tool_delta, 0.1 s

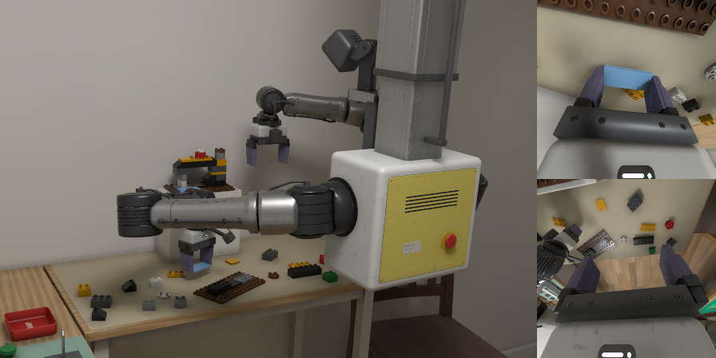R 18 424 1919, 0 100 0, 85 0 52, 94. L -164 689 1761, 0 100 0, -61 0 -79, 63. Base. Camera 734, 1 24 97, 100 -5 0

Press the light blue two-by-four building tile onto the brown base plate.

R500500500 L545467500500501498490 B500500500
